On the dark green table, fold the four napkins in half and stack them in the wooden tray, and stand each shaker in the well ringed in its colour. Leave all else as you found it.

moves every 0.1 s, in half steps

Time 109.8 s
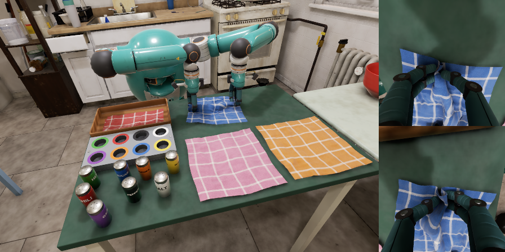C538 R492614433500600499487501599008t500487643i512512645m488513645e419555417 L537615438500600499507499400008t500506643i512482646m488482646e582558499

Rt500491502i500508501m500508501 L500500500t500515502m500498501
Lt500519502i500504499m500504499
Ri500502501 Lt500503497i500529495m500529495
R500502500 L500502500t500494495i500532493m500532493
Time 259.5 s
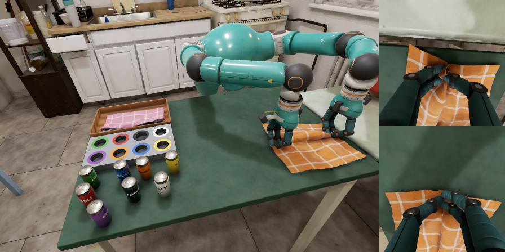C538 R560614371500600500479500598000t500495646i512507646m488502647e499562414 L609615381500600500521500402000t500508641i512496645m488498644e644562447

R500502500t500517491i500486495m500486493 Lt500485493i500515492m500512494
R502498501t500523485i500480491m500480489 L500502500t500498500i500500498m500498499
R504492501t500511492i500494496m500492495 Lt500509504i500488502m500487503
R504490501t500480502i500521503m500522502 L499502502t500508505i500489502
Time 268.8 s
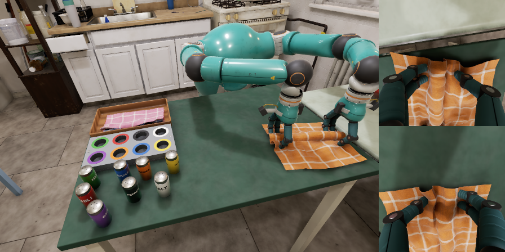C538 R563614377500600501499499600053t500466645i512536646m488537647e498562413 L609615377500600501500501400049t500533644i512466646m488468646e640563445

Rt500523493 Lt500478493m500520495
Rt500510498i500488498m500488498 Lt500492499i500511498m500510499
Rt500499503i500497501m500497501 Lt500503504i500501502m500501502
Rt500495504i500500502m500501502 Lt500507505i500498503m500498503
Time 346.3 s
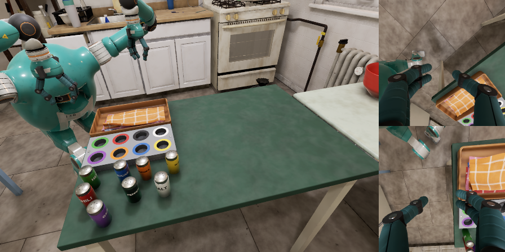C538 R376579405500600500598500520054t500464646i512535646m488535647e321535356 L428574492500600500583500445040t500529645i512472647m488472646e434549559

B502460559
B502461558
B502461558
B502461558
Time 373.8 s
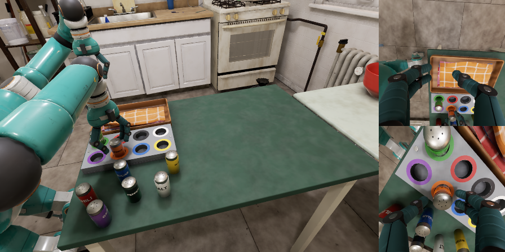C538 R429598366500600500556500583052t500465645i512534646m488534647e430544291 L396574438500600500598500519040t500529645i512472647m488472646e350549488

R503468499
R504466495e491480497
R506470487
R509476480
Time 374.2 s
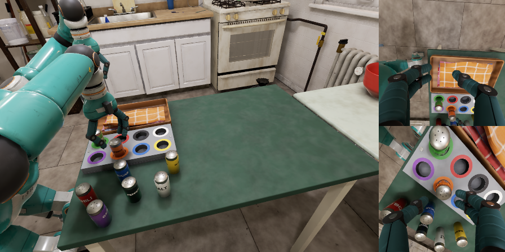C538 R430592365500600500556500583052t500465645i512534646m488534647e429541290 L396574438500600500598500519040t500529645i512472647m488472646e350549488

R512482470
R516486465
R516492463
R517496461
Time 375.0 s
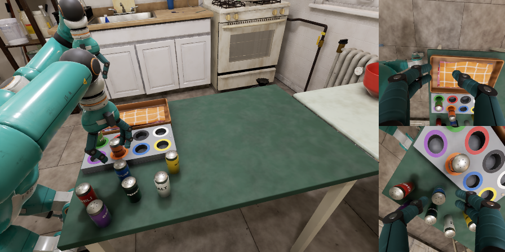C538 R437591348500600501556500583052t500465645i512534646m488534647e426543275 L396574438500600500598500519040t500529645i512472647m488472646e350549488

R513522473
R508528484
R503532491
R501534496
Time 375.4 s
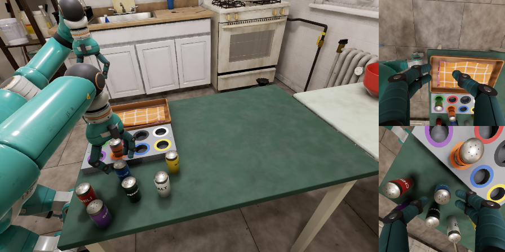C538 R439597344500600500556500583052t500465645i512534646m488534647e426546271 L396574438500600500598500519040t500529645i512472647m488472646e350549488

R500532500
R500528500
R500526500
R500524500
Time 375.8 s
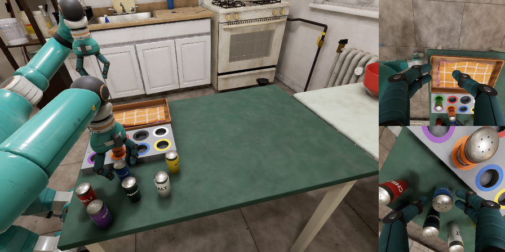C538 R439603344500600500556500583052t500465645i512534646m488534647e427549270 L396574438500600500598500519040t500529645i512472647m488472646e350549488

R500520500
R500516500
R500510500
hold
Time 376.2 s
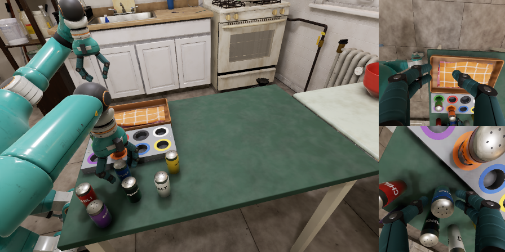C538 R439606344500600500556500583052t500465645i512534646m488534647e427550270 L396574438500600500598500519040t500529645i512472647m488472646e350549488

hold
Rt500504500i500496500m500495500
Rt500505500i500495500m500494500
Rt500505500i500495500
Rt500505500i500495500m500494500
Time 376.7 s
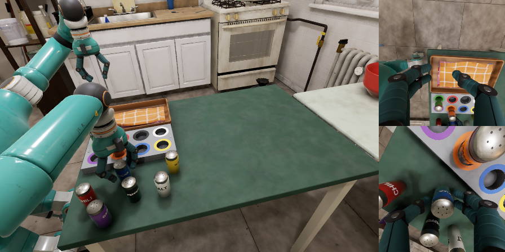C538 R439606344500600500556500583044t500469646i512530647m488529647e427550270 L396574438500600500598500519040t500529645i512472647m488472646e350549488

Rt500505500i500495500m500494500
Rt500505500i500495500m500494500
Rt500505500i500495500m500494500
Rt500505500i500495500m500494499
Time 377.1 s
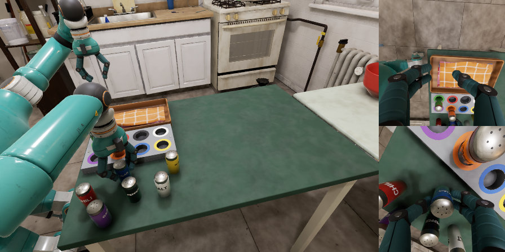C538 R439606344500600500556500583032t500474646i512524647m488523647e427550270 L396574438500600500598500519040t500529645i512472647m488472646e350549488

Rt500500499i500495500m500499499
Rt500505498i500497499m500495498
Rt500511497i500494498m500492498
Rt500513496i500493497m500491497
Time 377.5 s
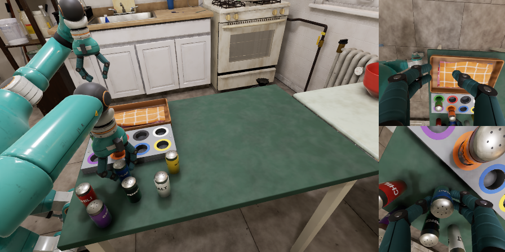C538 R439606344500600500556500583030t500475645i512523647m488522647e427550270 L396574438500600500598500519040t500529645i512472647m488472646e350549488

Rt500510497i500494498m500492498
hold
hold
R500490500
R500482500
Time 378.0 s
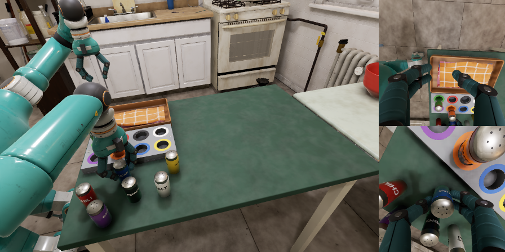C538 R439606344500600500556500583030t500475645i512523646m488522647e427550270 L396574438500600500598500519040t500529645i512472647m488472646e350549488

R500476500
R500474500
R502470501i500493498e494482504
R501468503t500511497i500492498m500490498
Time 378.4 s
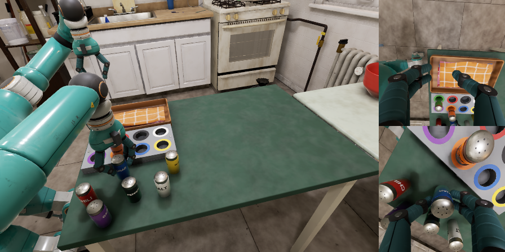C538 R439601344500600500556500583030t500475645i512523646m488522647e426547270 L396574438500600500598500519040t500529645i512472647m488472646e350549488

R503466511t500512496i500491497m500489497
R504466518t500513496
R508474526
R510482533
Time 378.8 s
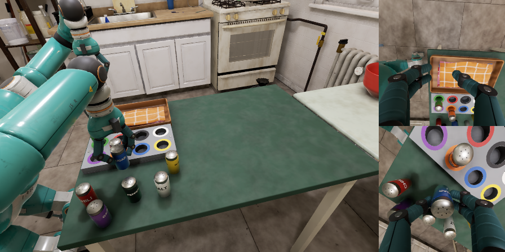C538 R440593348500600500556500583030t500476645i512523646m488522647e427545275 L396574438500600500598500519040t500529645i512472647m488472646e350549488

R513488538
R513492542
R513496544
R513500542e507496542
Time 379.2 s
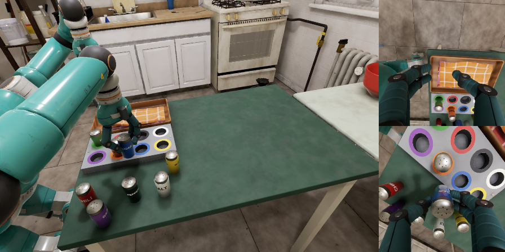C538 R442591356500600500556500583030t500476645i512523646m488522647e429544284 L396574438500600500598500519040t500529645i512472647m488472646e350549488

R512504540e505496537
R511506537e505498537
R510508535
R509510530
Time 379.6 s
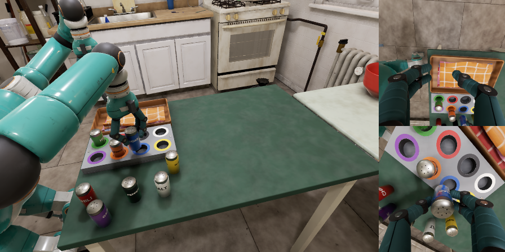C538 R445592365500600500556500583030t500476645i512523646m488522647e430544293 L396574438500600500598500519040t500529645i512472647m488472646e350549488

R508514526
R506516521
R503518511
R501516503
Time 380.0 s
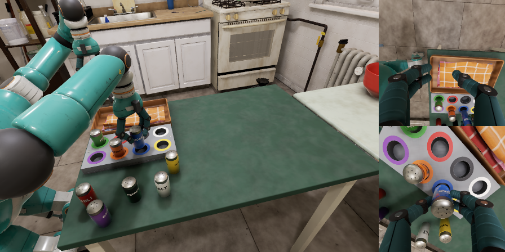C538 R446596370500600500556500583030t500476645i512523646m488522647e431545297 L396574438500600500598500519040t500529645i512472647m488472646e350549488

R500508500
R500502500
hold
hold
R500502500
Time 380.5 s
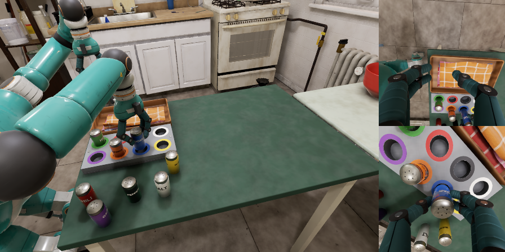C538 R447597370500600500556500583030t500476645i512523646m488522647e431546297 L396574438500600500598500519040t500529645i512472647m488472646e350549488

R499504502
R499506502
R500506500
R500508500
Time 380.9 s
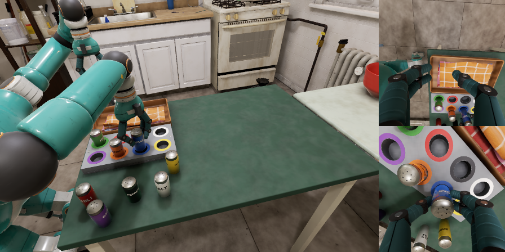C538 R446599370500600500556500583030t500476645i512523646m488522647e432547297 L396574438500600500598500519040t500529645i512472647m488472646e350549488

R500510500
R500512500
R500512500
R500512500
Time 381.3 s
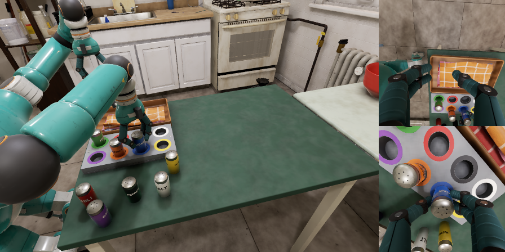C538 R446601370500600500556500583030t500476645i512523646m488522647e432548297 L396574438500600500598500519040t500529645i512472647m488472646e350549488

R500512500
R500510500
R500510500
R500508500
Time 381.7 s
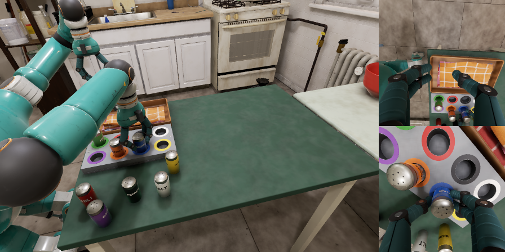C538 R447604370500600500556500583030t500476645i512523646m488522647e433549296 L396574438500600500598500519040t500529645i512472647m488472646e350549488

R500506500
hold
hold
R500502500t500510497i500493498m500492497
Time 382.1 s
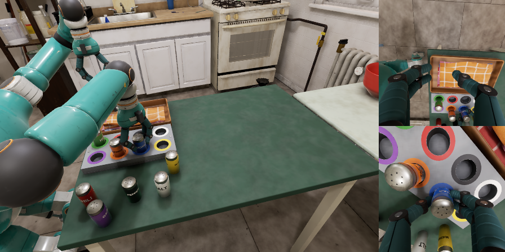C538 R447604370500600500556500583030t500475645i512523646m488522647e433550296 L396574438500600500598500519040t500529645i512472647m488472646e350549488

Rt500503499i500498499m500497499
Rt500499500i500501500m500501500
Rt500498500i500502500m500502500
Rt500497500i500503500m500503500
Rt500496500i500504500m500504500
Rt500491500i500509500m500511500
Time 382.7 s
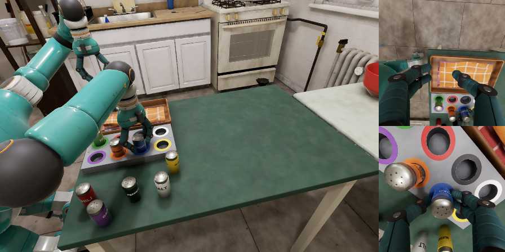C538 R447605370500600500556500583037t500472645i512526646m488525647e433550296 L396574438500600500598500519040t500529645i512472647m488472646e350549488

Rt500493500m500509500
hold
hold
hold
hold
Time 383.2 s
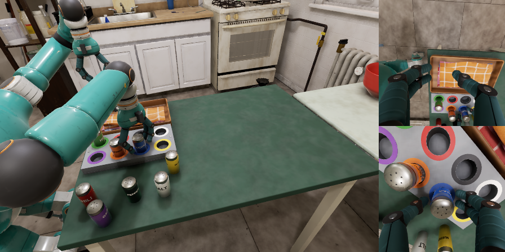C538 R447605370500600500556500583052t500465645i512534646m488534647e433550296 L396574438500600500598500519040t500529645i512472647m488472646e350549488

R500490500
R500482500
R500476500
R500474500e493482502
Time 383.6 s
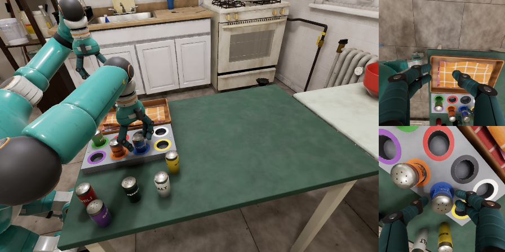C538 R447601370500600500556500583052t500465645i512534646m488534647e432548297 L396574438500600500598500519040t500529645i512472647m488472646e350549488

R500470500
R503466499
R505464497
R511466493
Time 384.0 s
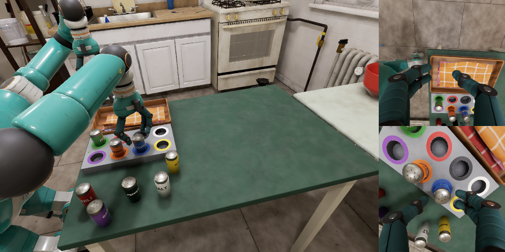C538 R447595370500600500556500583052t500465645i512534646m488534647e431545297 L396574438500600500598500519040t500529645i512472647m488472646e350549488

R522474484
R535480478
R540488475
R540492475
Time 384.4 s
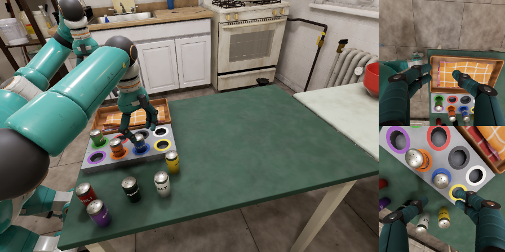C538 R454589366500600500556500583052t500465645i512534646m488534647e431544295 L396574438500600500598500519040t500529645i512472647m488472646e350549488

R540496473
R541498471
R543502472e501502492
R543504472e500500494
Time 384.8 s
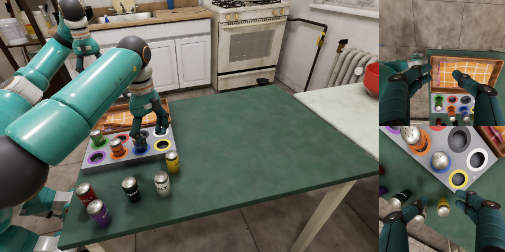C538 R463589359500600500556500583052t500465645i512534646m488534647e431545293 L396574438500600500598500519040t500529645i512472647m488472646e350549488

R542506474
R540508475
R535516476
R530522480
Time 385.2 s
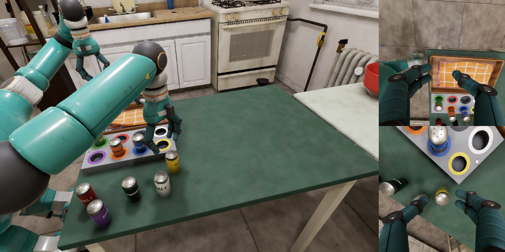C538 R472591354500600500556500583052t500465645i512534646m488534647e432547292 L396574438500600500598500519040t500529645i512472647m488472646e350549488

R521532488
R511538493
R503538497
R500534500
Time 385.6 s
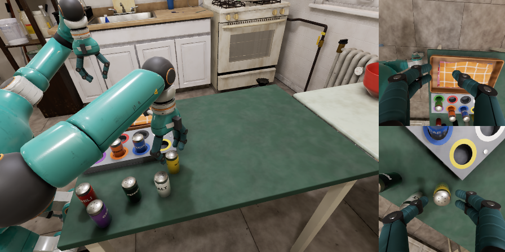C538 R475599352500600500556500583052t500465645i512534646m488534647e433551290 L396574438500600500598500519040t500529645i512472647m488472646e350549488

R500530500
R500528500
R500524500
R498520499
